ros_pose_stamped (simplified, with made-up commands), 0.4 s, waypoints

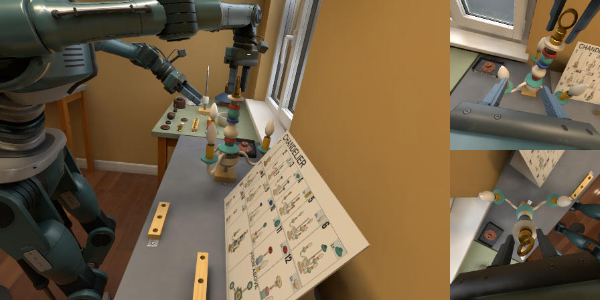R 570 24 338, -1 -1 -100, -84 -54 1, 46. L 459 108 276, 81 -20 -56, -24 -97 -1, 69. Base. Camera 307 -727 483, 29 86 -42, 96 -26 12
right_pose: {position: {x: 0.5698, y: 0.0239, z: 0.3377}, orientation: {x: 0.877, y: -0.480, z: -0.001, w: 0.004}}
right_gripper: {position: 0.0458}
left_pose: {position: {x: 0.4588, y: 0.1082, z: 0.2757}, orientation: {x: 0.875, y: -0.110, z: 0.468, w: 0.054}}
left_gripper: {position: 0.0687}
base: {forward: 0.0000, left: 0.0000, turn_left: 0.000}

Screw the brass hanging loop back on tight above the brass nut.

right_pose: {position: {x: 0.5691, y: 0.0239, z: 0.3383}, orientation: {x: 0.999, y: -0.047, z: 0.000, w: 0.004}}
left_pose: {position: {x: 0.4588, y: 0.1082, z: 0.2757}, orientation: {x: 0.877, y: -0.110, z: 0.464, w: 0.054}}
